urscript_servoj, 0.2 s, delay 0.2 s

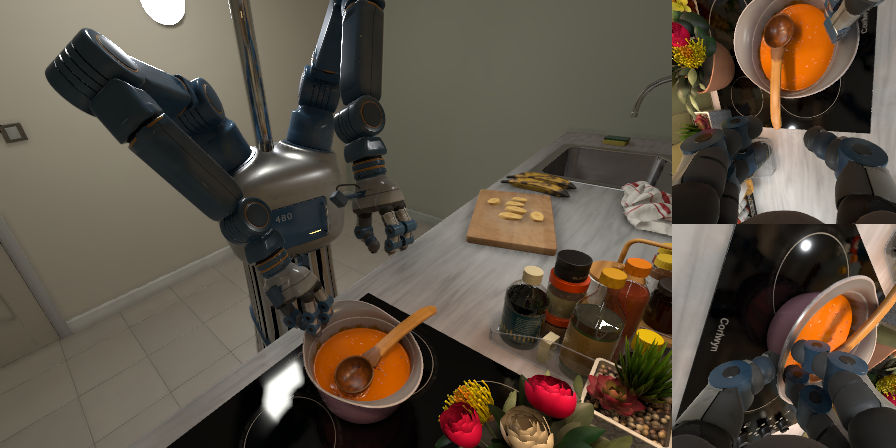R joints 24 58 19 111 37 -18 -101, 525 -126 101, 45 26 -86, 64 58 51, 2, tips 0 -12 115, 15 16 117, -16 9 120. L joints -20 47 -5 107 108 -18 -89, 541 27 227, 43 -8 -90, -89 -20 -41, 36, tips 0 30 115, 15 -29 117, -15 -29 117. Torso joints 406. Camera 974 -283 547, -79 40 -47, 48 87 -8
servoj([0.4163, 1.0173, 0.3241, 1.9302, 0.6417, -0.3074, -1.7608]) # right
rq_move(250) # right
set_thumb([0.000, -0.012, 0.115]) # right
set_index([0.015, 0.016, 0.117]) # right
set_middle([-0.016, 0.009, 0.120]) # right
servoj([-0.3527, 0.8119, -0.0930, 1.8706, 1.8811, -0.3080, -1.5469]) # left
rq_move(174) # left
set_thumb([0.000, 0.030, 0.115]) # left
set_index([0.015, -0.029, 0.117]) # left
set_middle([-0.015, -0.029, 0.117]) # left
set_torso([0.406])

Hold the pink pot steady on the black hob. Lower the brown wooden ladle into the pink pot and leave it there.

servoj([0.4074, 1.0099, 0.3151, 1.9345, 0.6520, -0.3034, -1.7613]) # right
rq_move(241) # right
set_thumb([0.000, -0.015, 0.116]) # right
set_index([0.015, 0.018, 0.117]) # right
set_middle([-0.016, 0.013, 0.119]) # right
servoj([-0.3530, 0.8121, -0.0927, 1.8702, 1.8817, -0.3090, -1.5470]) # left
set_index([0.015, -0.028, 0.117]) # left
